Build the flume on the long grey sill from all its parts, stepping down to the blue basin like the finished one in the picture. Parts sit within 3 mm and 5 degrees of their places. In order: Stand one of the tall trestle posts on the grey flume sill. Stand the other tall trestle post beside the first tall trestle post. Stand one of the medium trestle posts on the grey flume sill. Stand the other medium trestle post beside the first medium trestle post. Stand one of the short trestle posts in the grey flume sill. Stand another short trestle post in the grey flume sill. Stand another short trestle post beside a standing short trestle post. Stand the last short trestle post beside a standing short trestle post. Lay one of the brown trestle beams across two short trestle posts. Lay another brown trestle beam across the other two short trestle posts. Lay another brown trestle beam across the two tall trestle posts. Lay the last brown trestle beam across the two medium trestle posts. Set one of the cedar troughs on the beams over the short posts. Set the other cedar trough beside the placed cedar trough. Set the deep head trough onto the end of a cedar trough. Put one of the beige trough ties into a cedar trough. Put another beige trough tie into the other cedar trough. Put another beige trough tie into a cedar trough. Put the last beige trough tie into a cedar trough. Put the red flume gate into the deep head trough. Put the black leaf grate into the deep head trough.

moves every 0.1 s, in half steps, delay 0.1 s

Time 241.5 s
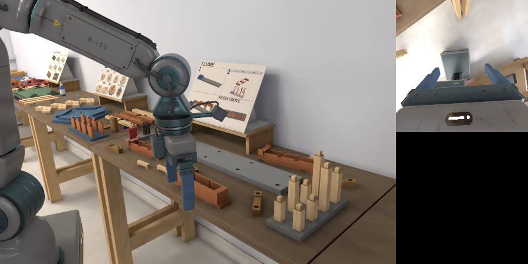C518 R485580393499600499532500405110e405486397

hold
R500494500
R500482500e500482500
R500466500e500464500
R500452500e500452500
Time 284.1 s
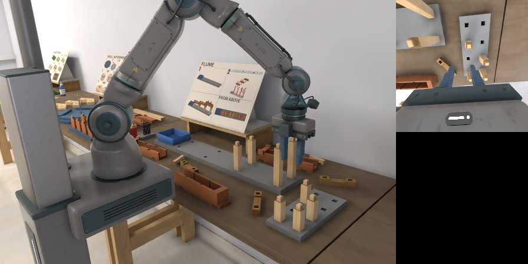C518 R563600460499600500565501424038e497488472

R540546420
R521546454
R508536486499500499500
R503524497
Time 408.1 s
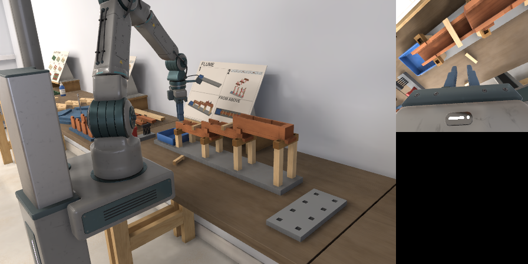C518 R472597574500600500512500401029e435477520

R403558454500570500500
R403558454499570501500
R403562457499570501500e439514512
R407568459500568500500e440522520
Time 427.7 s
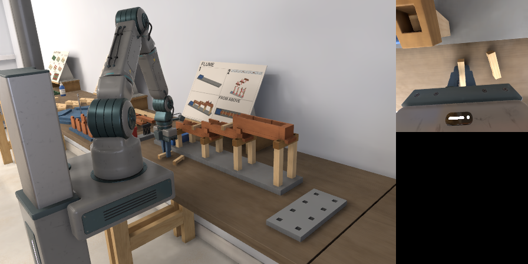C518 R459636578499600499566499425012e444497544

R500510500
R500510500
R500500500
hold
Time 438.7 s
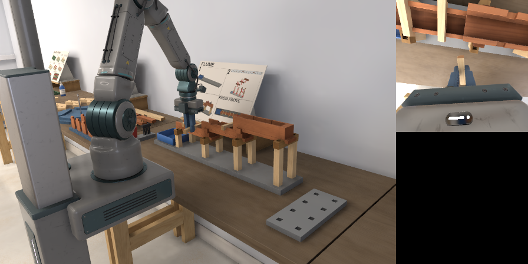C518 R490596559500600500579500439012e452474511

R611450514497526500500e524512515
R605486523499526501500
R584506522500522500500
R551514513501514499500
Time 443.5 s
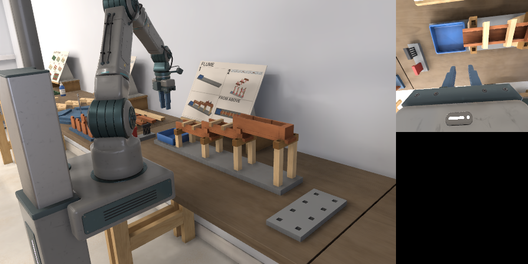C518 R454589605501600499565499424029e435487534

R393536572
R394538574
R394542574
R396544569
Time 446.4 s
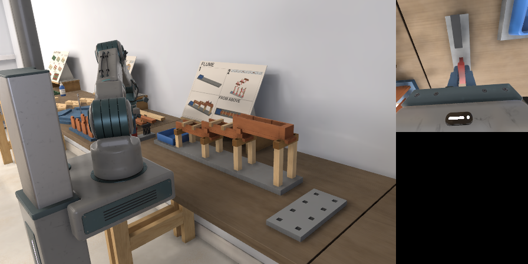C518 R413625635500600499565499424013e417523559

hold
R501478499
R501450499
R503412497
R511394488
R539398468
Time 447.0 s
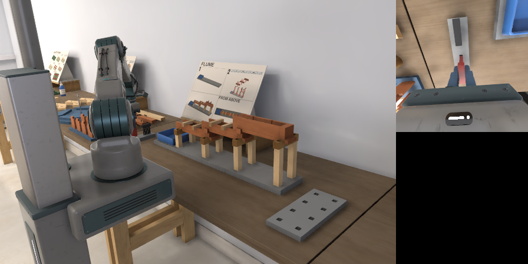C518 R413613635500600500565500424013e418514555

R571418443
R590436428e535412442
R597446424
R598450422
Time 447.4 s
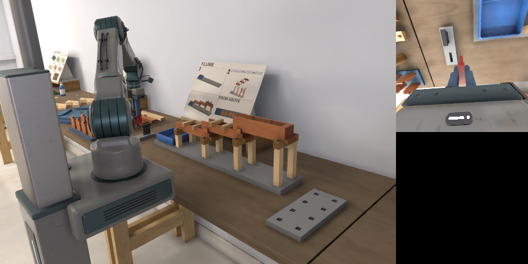C518 R427597623500600500565500424013e425496543

R598450422
R598450422
R597452421
R600454421
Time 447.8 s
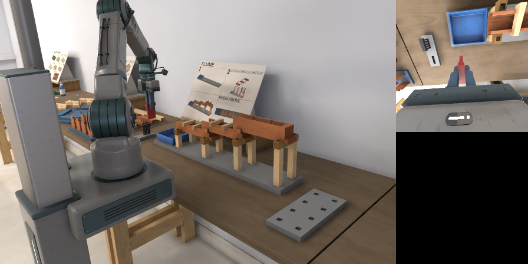C518 R447587607500600500565500424013e434484530

R600454421
R600456421
R598458422
R600460421
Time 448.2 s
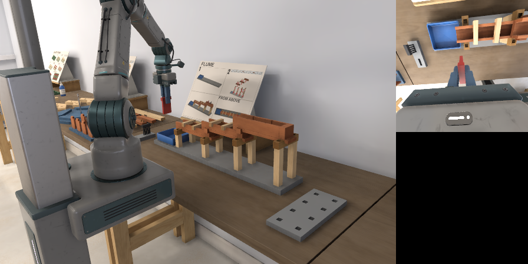C518 R467578591500600500565500424013e441476517

R601460420
R601462420
R601464420
R601464420
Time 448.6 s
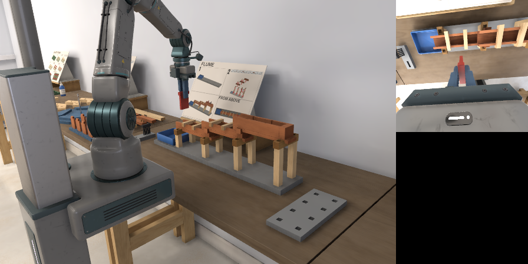C518 R487570575500600500565500424013e446472507

R601464420
R601462420
R600462421
R600462421499498499500
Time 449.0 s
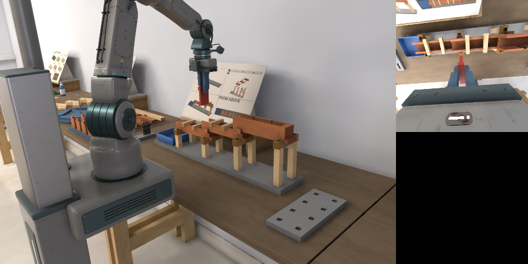C518 R507563558499600499565500424013e451470500

R601464420e521502492
R603470418
R601482420
R598504422
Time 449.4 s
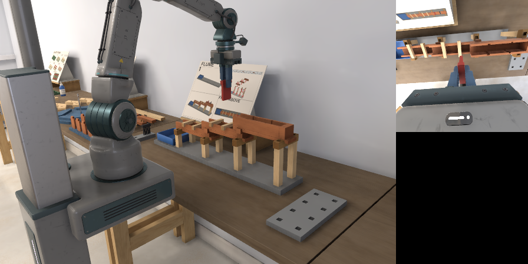C518 R527556541499600499566500425013e457471499

R589526430
R555548456501500499500
R522556482
R503546497
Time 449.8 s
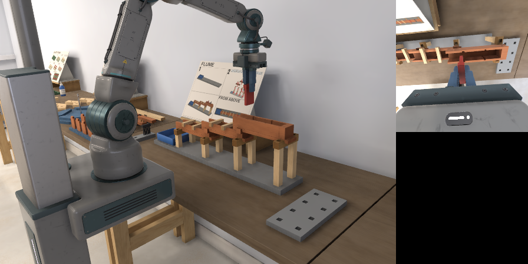C518 R542562529499600500566500425013e465474501

R499530501
R500514500
hold
hold
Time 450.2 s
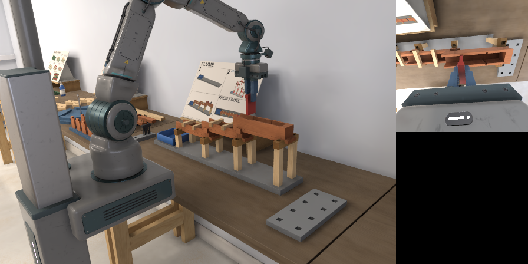C518 R542568529500600500566500425013e466475502

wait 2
R500502500
R500506500
R500512500497502500500
R500512500
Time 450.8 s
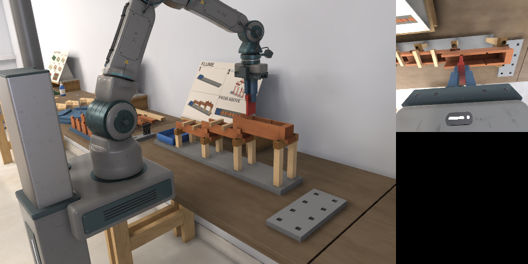C518 R542568529500600499566500425013e466475503

R499512501
R499512499
R499512499
R500512500
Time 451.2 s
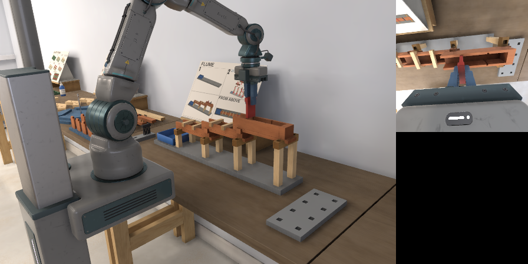C518 R542571529500600498565499424013e467476503

R500512500
R500512500
R500512500
R500512500
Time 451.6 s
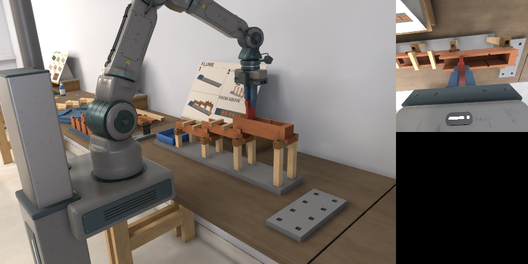C518 R542573529500600498565499424013e467476504

R500512500
R500512500
R500512500
R501512499
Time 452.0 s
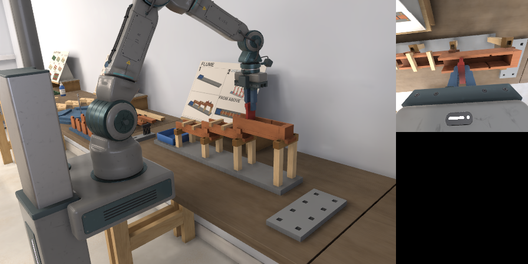C518 R542576529500600498565499424013e468477505

R501512499
R500512500
R500512500
R500512500
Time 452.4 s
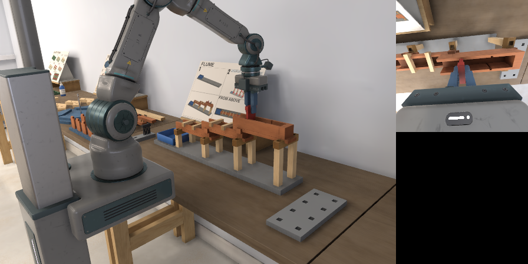C518 R542578529500600498565499424013e469477506

R500512500
R500512500
R500508500
R500504500
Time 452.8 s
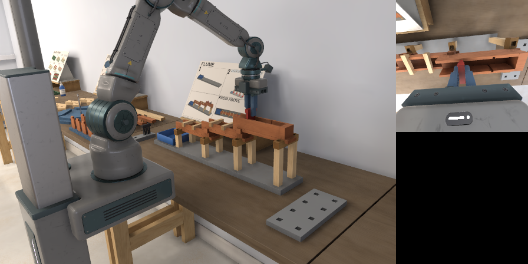C518 R542581529500600498565499424013e470478506

hold
hold
R500500500
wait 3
R500500500500500500511
hold
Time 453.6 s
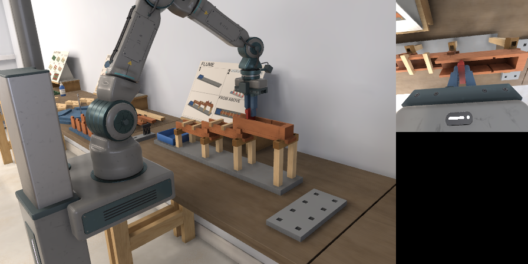C518 R542581529500600498565499424013e470478506

hold
hold
R500492500
R500472500
R500442500
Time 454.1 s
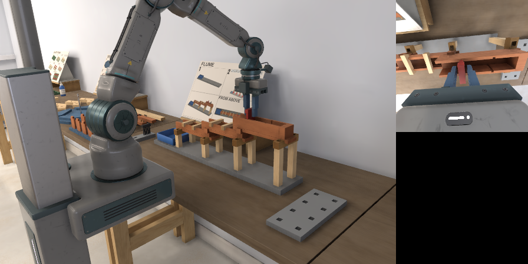C518 R542580529500600498565499424024e469477505

R499406499
R488392510
R464408535
R437446564
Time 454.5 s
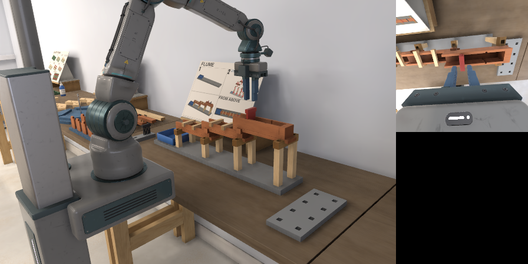C518 R541561531500600499565499424024e462473500

R417490584
R408518592500500500506
R406528596
R406526596501500501500
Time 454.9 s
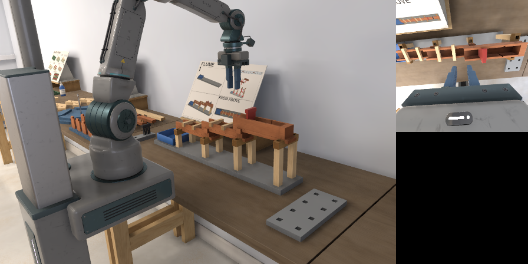C518 R524560548501600498565498424030e455472502

R406526596
R405526594
R405528594
R405528594
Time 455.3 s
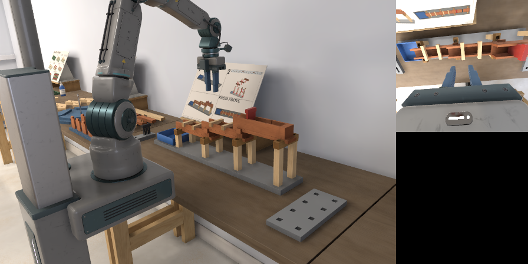C518 R505565567500600499565499424030e451473508

R408530594e476518552
R408532594e473524557
R408534594
R406536593
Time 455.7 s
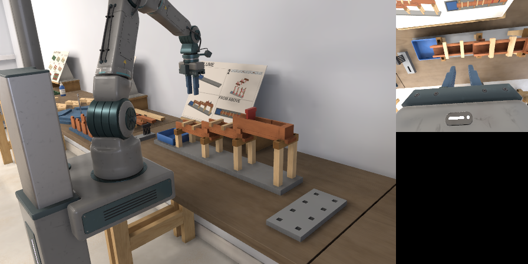C518 R486571587500600499565499424030e446478519

R408538592501498501500
R408540592
R410542591
R410542591
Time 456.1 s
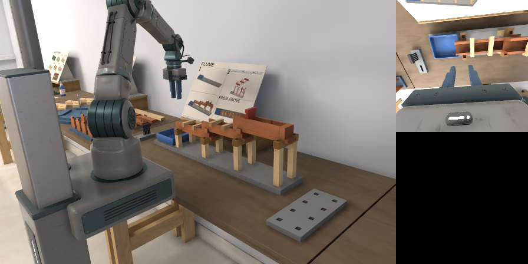C518 R468579606500600499566499425030e441486532

R410544591
R410546591
R409546590
R410546589
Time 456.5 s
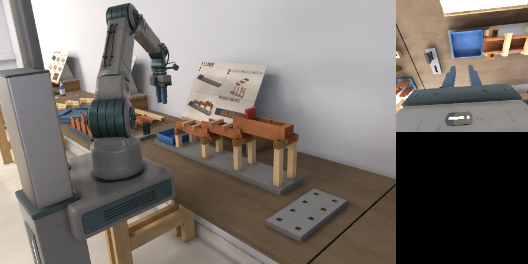C518 R450588625500600499566499425030e434500547

R412548590
R416556586501500501500
R428574573
R448584552
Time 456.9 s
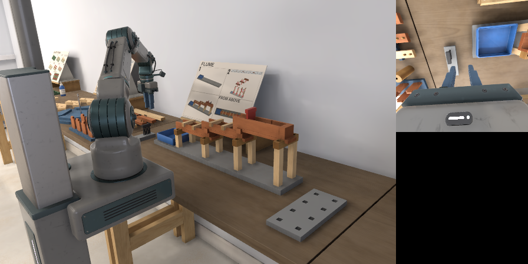C518 R432599643500600499566499425030e428521560

R475580529
R496562510
R503540500
R501522499
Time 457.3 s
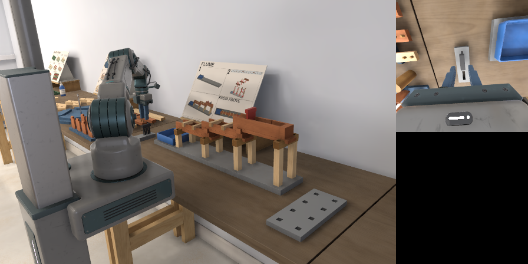C518 R427614648500600499566499425030e427532564

R500512500
hold
R501502499
hold
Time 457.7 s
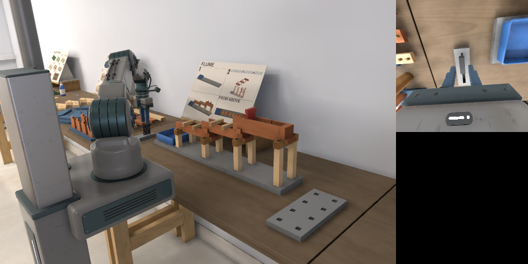C518 R427616648500600499566500425030e427532564

hold
R504520501
R506540503500502500500
R504544501
R501532501
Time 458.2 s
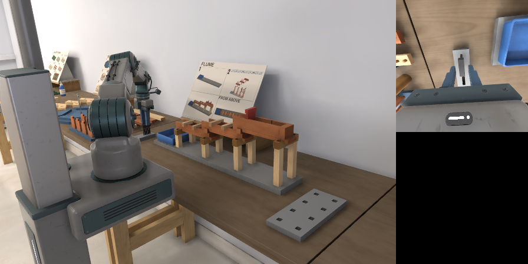C518 R428622648500600499565499424030e427536565

R501518499
R500512500
hold
hold
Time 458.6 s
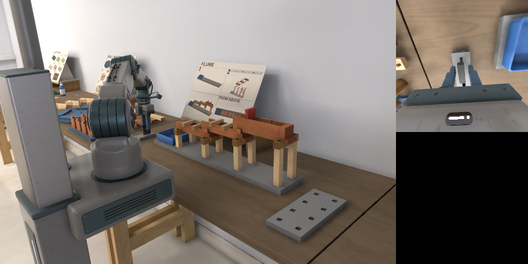C518 R428625648500600499565499424030e427538565

hold
R501500499500500500476
hold
hold
